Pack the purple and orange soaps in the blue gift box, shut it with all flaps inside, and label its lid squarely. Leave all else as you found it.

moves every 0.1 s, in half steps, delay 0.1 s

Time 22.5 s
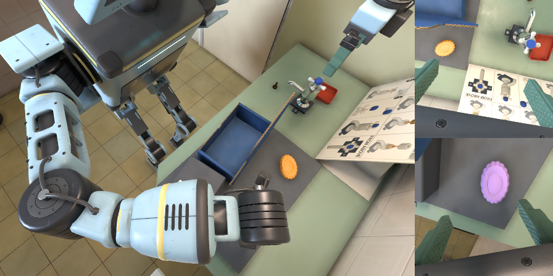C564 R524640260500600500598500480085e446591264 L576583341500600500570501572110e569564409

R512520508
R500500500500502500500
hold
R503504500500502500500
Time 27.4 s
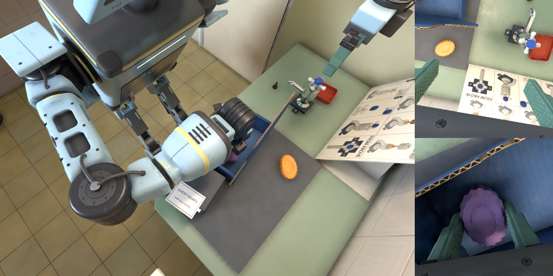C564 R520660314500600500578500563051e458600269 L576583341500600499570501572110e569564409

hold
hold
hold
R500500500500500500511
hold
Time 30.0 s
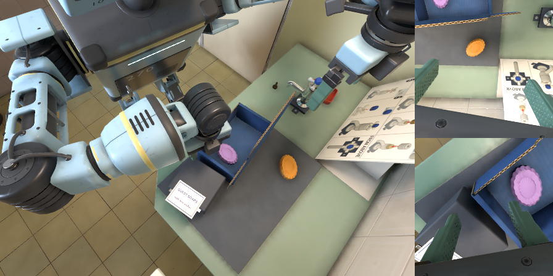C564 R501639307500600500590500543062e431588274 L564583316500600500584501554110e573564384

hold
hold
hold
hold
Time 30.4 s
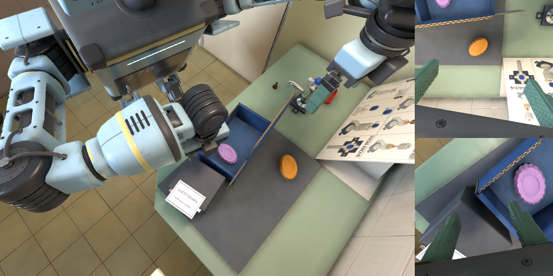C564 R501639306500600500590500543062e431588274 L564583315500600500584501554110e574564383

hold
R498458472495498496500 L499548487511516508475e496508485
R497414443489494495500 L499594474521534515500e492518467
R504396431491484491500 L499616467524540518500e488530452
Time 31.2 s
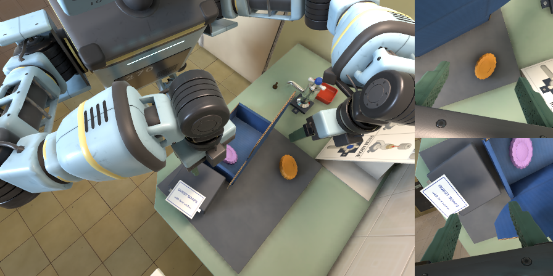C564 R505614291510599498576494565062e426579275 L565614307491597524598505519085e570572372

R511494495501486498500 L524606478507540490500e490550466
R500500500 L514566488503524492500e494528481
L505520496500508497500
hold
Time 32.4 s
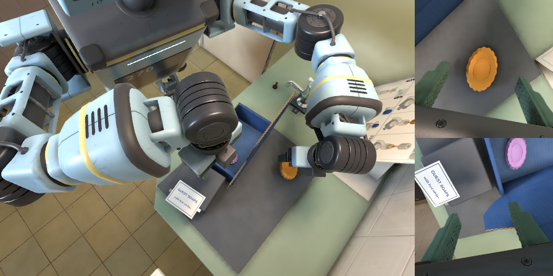C564 R507612289511599501568492573062e428579276 L569645303501595530600500496085e569587364

L500568503e502524497
L500554500
L500542500
L500522500
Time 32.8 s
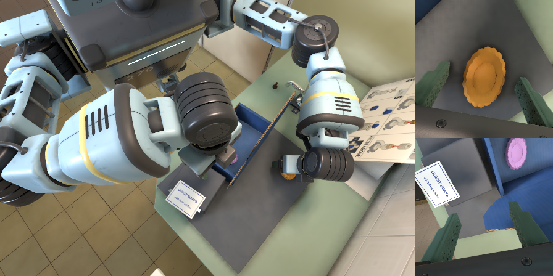C564 R507612289511599501568492573062e428579276 L569658304501595530600500497085e570594363

L500508500
hold
hold
L500500500500500500460
L500500500500500500460
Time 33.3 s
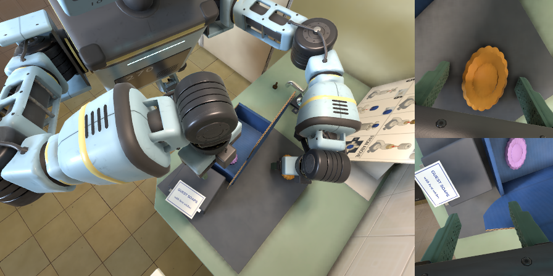C564 R507612289511599501568492573062e428579276 L569660304501596530600500497085e570595363

L500500500500500500462
hold
hold
hold
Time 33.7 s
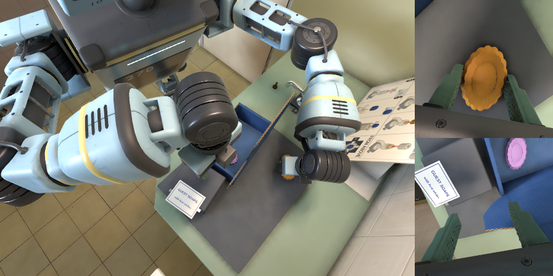C564 R507612289511599501568492573062e428579276 L569660304501596530600500497051e570595363

L500492500
L500450500
L502404501498500499500
L501380506497504500500e501438518
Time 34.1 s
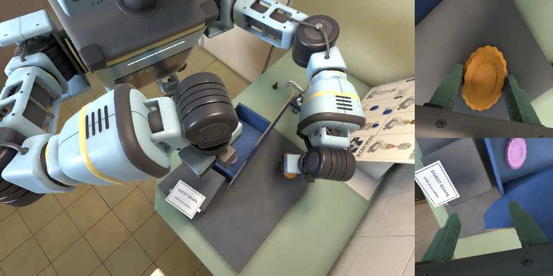C564 R507612289511599501568492573062e428579276 L569653303501596529600500497051e570593363

L501380513496506502500e504436525
L503384520492512504500e511440535
L504388528488518506500e519446549
L505398544482526507500e533454571
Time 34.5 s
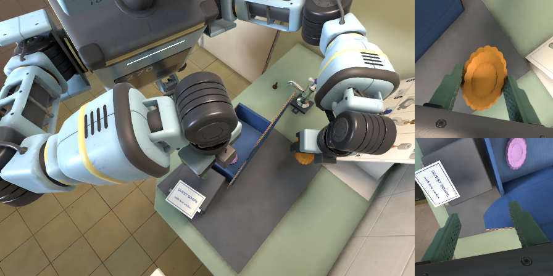C564 R507612289511599501568492573062e428579276 L569628307501597524599501489051e572580369

L506406559476534510500e543460593
L505422575472542512500
L501442587470548510500
L488460595472554507500
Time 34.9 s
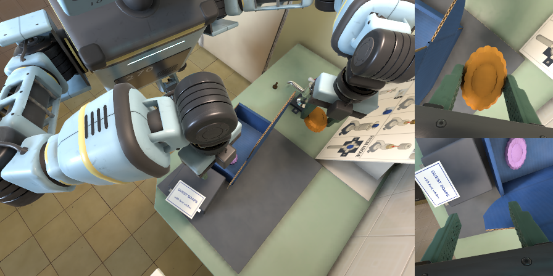C564 R507612289512599501568492573062e428579276 L570609321499600505593503462051e580572388

L471474600482554501500
L452492599490550493500e517508589
L438510591501546486500e507502562
L427532566508548479500e502498521
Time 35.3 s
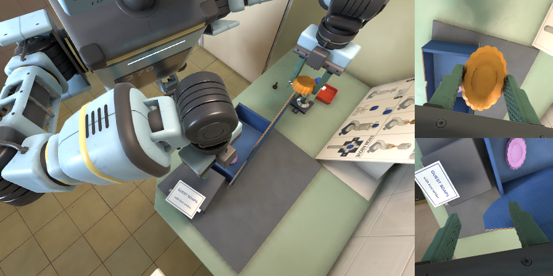C564 R507612289511599501568492573062e428579276 L563605342501600492572494430051e588575412

L421550537512552477500e497494478
L420564504512556477500e491490441
L424572479513558479500
L429576458513558482500
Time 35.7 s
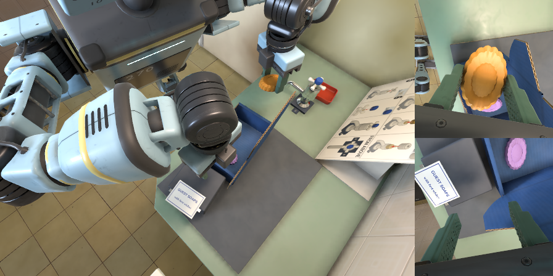C564 R507612289511599501568492573062e428579276 L547617348517599497538491408051e587573410

L435578447512558484500
L438578440511558485500e461514387
L442572440509554487500e460518399
L464544461506534492500e472512437
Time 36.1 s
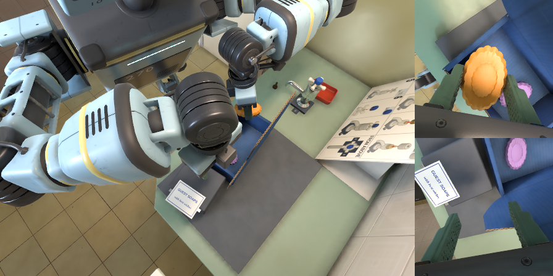C564 R507612289511599501568492573062e428579276 L533633336528596496495498400051e581575386

L488514486
R502500501
hold
hold
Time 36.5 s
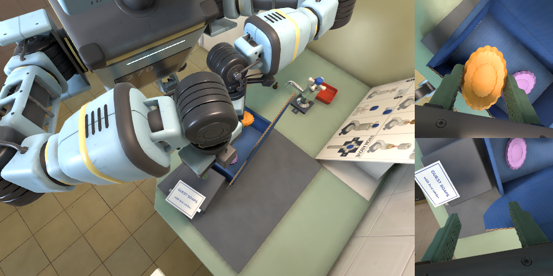C564 R507612289511599501568492573062e428579276 L530637333529595495485500401051e577577378

hold
L514532488
L525566479
L521586485
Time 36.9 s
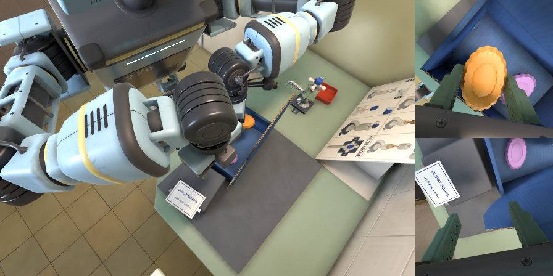C564 R507612289512599501568492573062e428579276 L531642331529596495485500401051e577578378

L506584495
L499570502e499534487
L499546502
L500522500
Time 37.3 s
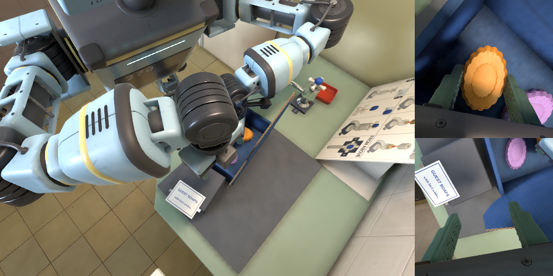C564 R507612289511599501568492573062e428579276 L533658330530595495485500401051e579588376

hold
L500500500
hold
L499500502500500500511
hold
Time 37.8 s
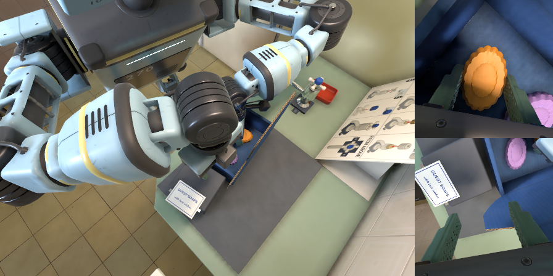C564 R507612289511599501568492573062e428579276 L533660330529595495485500401051e579590375

hold
hold
L498494499
L495458504
L489418509
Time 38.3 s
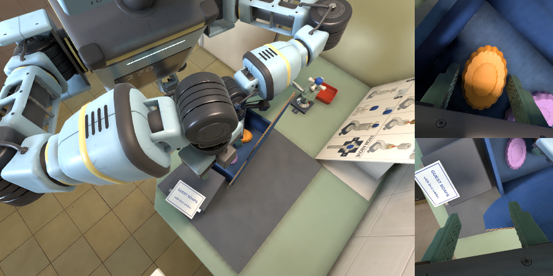C564 R507612289511599501568492573062e428579276 L533659330529595495485500401062e578590375

L485398511e493442512
L486402509e491442513
L492440507e491462509
L498480503e498488503
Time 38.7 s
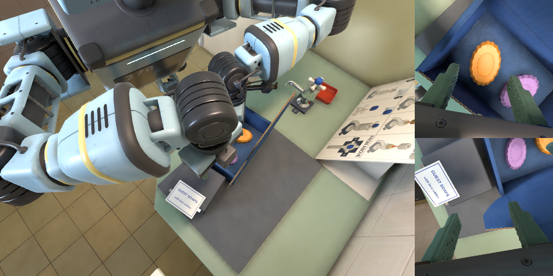C564 R507612289512599501568492573062e428579276 L530640332529595495485499401062e577579378

hold
hold
hold
hold
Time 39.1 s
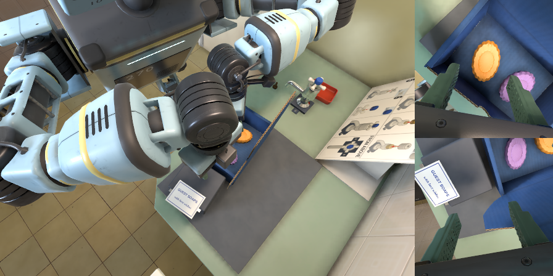C564 R507612289511599501568492573062e428579276 L530637332529595495485499401062e577577378

B499499502
B497494506
B493488511
B489482517
B485477523
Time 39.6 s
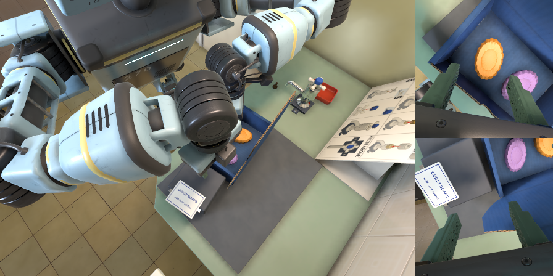C564 R507612291511599501566492574062e428579275 L528638334529596496487500401062e575577380

B483473528
L500500500 B481469532
B479466534
B478464536
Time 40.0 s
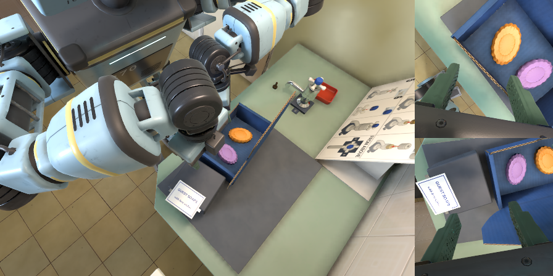C564 R501612296511599502560492580062e424579274 L519638341530596498496499400062e562577390

B478463537
B478464536
B479466534
B481469531
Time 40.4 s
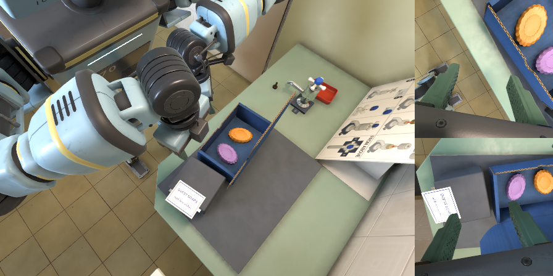C564 R494612301511599503551492586062e420579271 L506637348530595502507499400062e545577402

B483472528
B486477524
B489482519
B492488512
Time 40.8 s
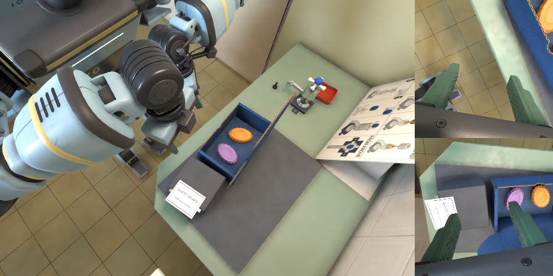C564 R488612305511599504544492590062e417579269 L497637353530595504515499401062e530577410

B496494506
hold
hold
hold
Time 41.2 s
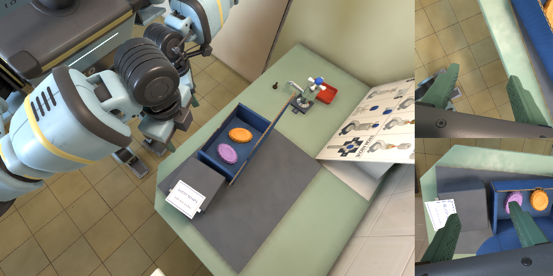C564 R487612306511599504542492590062e416579268 L495637354529595504517499401062e525577412

hold
R498498497503504500470 L503496500498498501470
R503486483511524505500 L527476510490482507500
R507474468520544508500 L553454519481468514500
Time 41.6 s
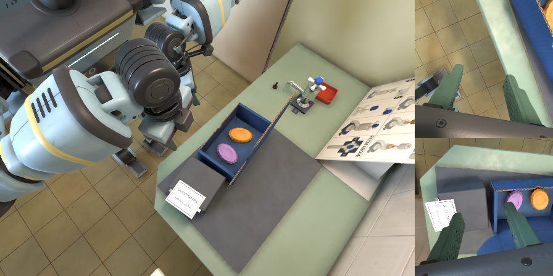C564 R487612305510599506545490589045e416579268 L496637354528596504518499402045e526577412

R510470463525554507500 L568444520476462518500
R513476463526556508500 L572446515478462518500
R515482462526558508500 L578450505481464518500
R518486463526558508500 L580454499483466517500
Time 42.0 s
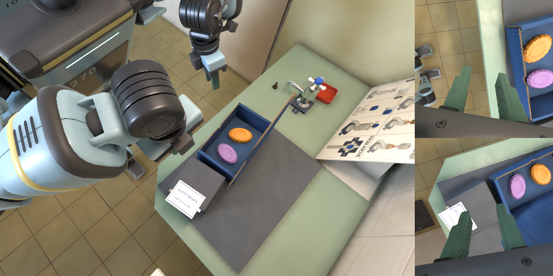C564 R489606297509598520577480561032e415579267 L510625358516599494546487412032e528578431

R521492465526556508500 L583460492486470518500e498502528
R526496464527556507500 L585462485489474515500e498498511
R529502465526556508500 L585468478492478516500e501502492
R531508465526556508500 L586472472493480515500e502502476
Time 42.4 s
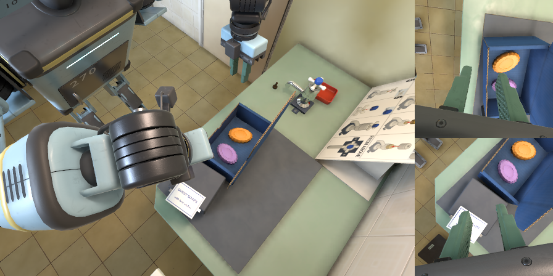C564 R494604289515593534596478519032e414580266 L529616356505599486565487425032e528579438

R535516467526556508500 L585478468495484514500e502498462
R537522466526556508500 L583482465497486512500e501498447
R540526466526554508500 L582484460499490513500e496494434
R542532470526552508500 L578488458501492512500
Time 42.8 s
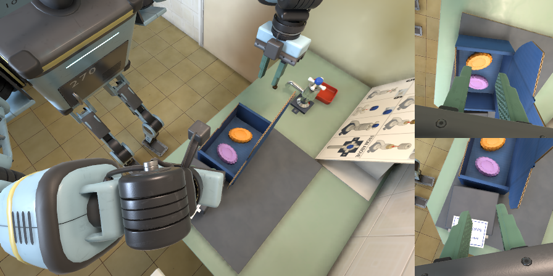C564 R502608282525587543595485474032e415584266 L547611349495598483575492434032e528579430

R538532475522544506500 L566492462501494509500
R533530481516536506500 L553496467502496506500
R530528483515534504500 L546496472501498504500
R524522485512526503500 L536496479501500504500
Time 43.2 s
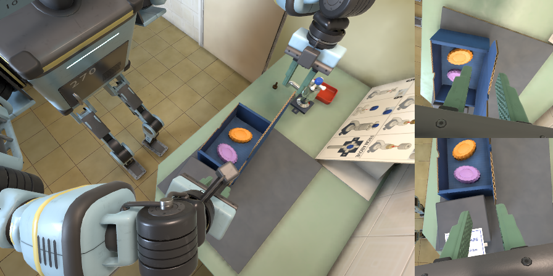C564 R510614277535581547583497444032e418589266 L560609341488598484577499437032e526579413

R512510489506514501500 L518500487
hold
L501500502
hold
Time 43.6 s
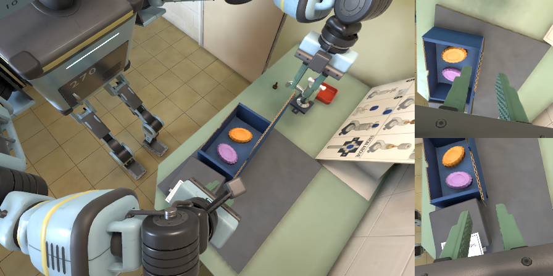C564 R512617275539580547577500436032e418591266 L564609339487598484577500437032e524579404

hold
hold
R507522507500496500492 L494518502500496500492
R513542515501494502500 L488538504500492500500
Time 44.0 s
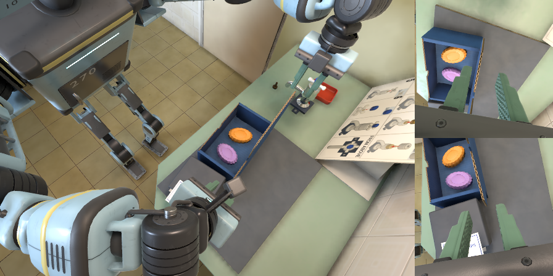C564 R512617275539580547577499437032e418591266 L564609339487598484578500437031e524579404

R520550520501494502500 L491550501
R521546522 L492548496500498500500
R519546523 L491546491e507516510
R518540524 L493544493e506514508
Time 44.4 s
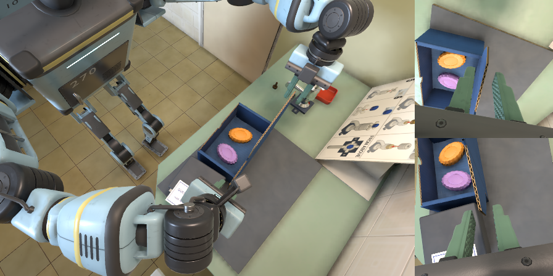C564 R517627280536580548580500439024e422596269 L562620339488598483580500440024e527584410

R512524516 L496528495
R505508506
hold
hold
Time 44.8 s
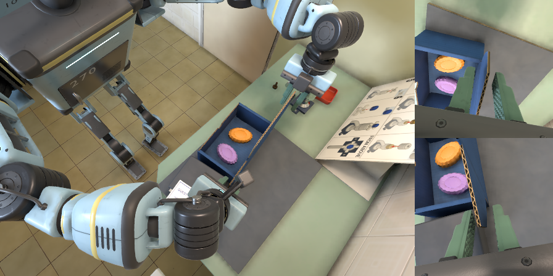C564 R519632283537579548580500439024e423598270 L561624338488598483580500440024e527586410

R499500498500500500497 L500500500500500500497
hold
R500500500500500500497 L500500500500500500497
hold
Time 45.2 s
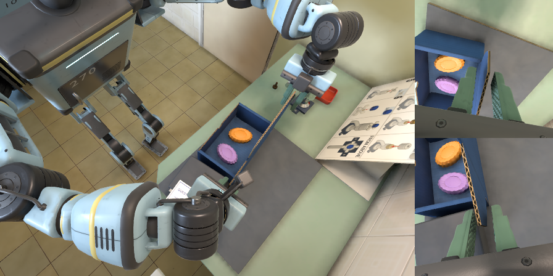C564 R518632283537579548580500439018e423598270 L561624338488598483580500440018e527586410

R500500500500500500497 L500500500500500500497
hold
R500500500500500500497 L500500500500500500497
hold
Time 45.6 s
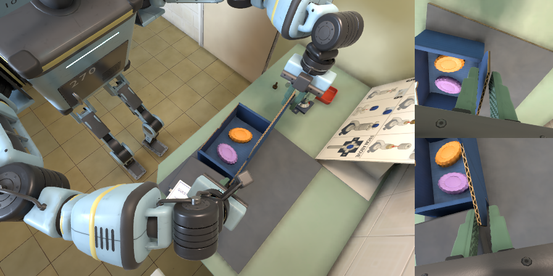C564 R518632283537579548580500439012e423598270 L561624338488598483580500440012e527586410

R500500500500500500497 L500500500500500500497
hold
R500500500500500500497 L500500500500500500497
hold
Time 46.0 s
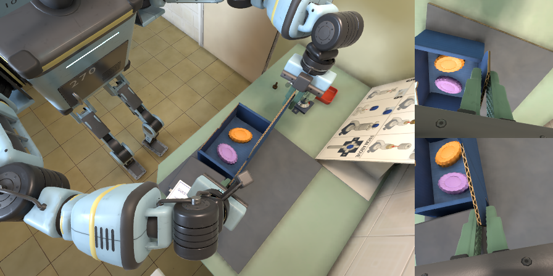C564 R518632283537579548580500439003e423598270 L561624338488598483580500440003e527586410

R498500501500502500500 L498500501500496500497
R495500506498520501500 L495500504500478500500
R490500510498542501500e445486458 L490500507500458500500
R487498517500554500500 L486500508500446500507
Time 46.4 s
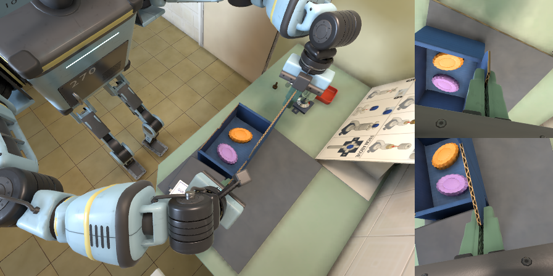C564 R518632283541580544573500431003e421598268 L560624338490598482586500449002e528586412

R485498521500560500500 L483500507500440500500
R488498524500562500500e456452480 L482500506500436500500e502484533
R490498524500562500500 L482500503500438500500
R493498525500562500500 L481500501501440502500
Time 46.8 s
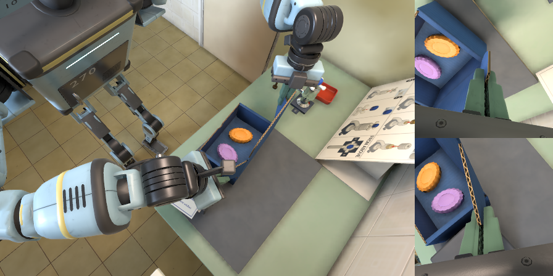C564 R515632288556580522537500407003e409592260 L557624340498598479600500491002e529584421

R496498525500560500500 L482500498503440500500
R500498524500560500500 L483500497503438500500
R504498526500564500500 L484500494502438499500
R505498528500566500500 L483500493502436499500e493478490
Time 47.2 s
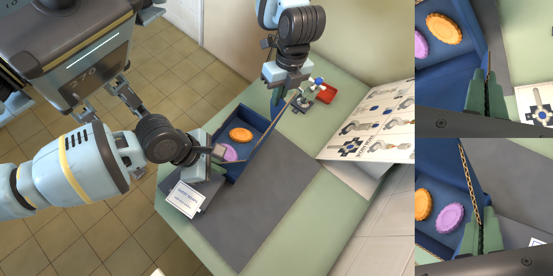C564 R514632293561579495493500400003e409581263 L553624339507598481594500535002e529582423

R507498527500564500500 L483500490502436499507
R510498525500562500500e562474562 L485500489500438500500
R511500522500558500500e561480564 L489502488500442500500
R510500520499552498500 L490502490499448498500
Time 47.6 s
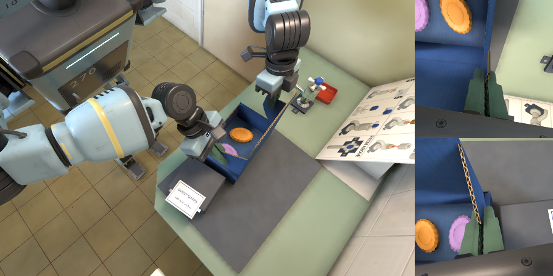C564 R516632298552579468448500414003e421574274 L549624337515598486568500573002e527578420

R502506516495532489500 L488504497493468490500
R494510509486514481500 L485508506486486481500
R489512508480504475500 L482512513481496474500
R487516509477500472500 L482514516479500471500
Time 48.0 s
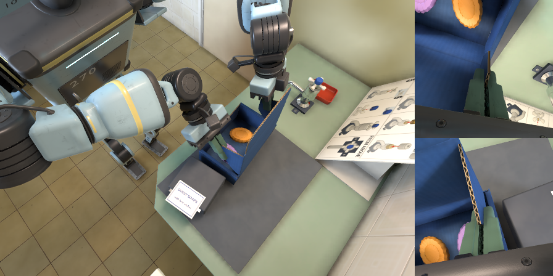C564 R516633301552571453432501427003e428573282 L547625337527595482552501586002e527577421

R489518508477498472500 L484518516479502471500
R490520507477498472500e513508511 L485520513479504471500e502508543
R489522505476496473500e516510516 L486522515481506470500e501510539
R489522505474494474500e522510524 L488522514481506470500
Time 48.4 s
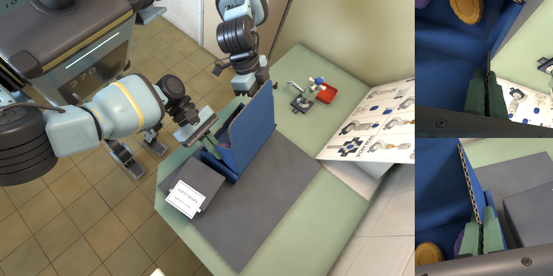C564 R513637303566549444434503425003e430574283 L543629340547582467554503584002e528578433

R491522504474494474500e525516524 L489524513481506470500
R494520502477496475500e526526523 L490522510483504473500
R497514502487498485500e517520513 L494516505491502484500
Re506508505
